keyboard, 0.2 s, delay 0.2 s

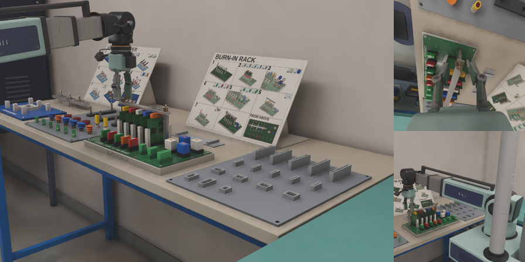R -239 245 1423, 0 100 0, 48 0 88, 44. Base. Camera 390, 0 25 97, 100 0 0

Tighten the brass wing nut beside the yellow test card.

> r1 x40
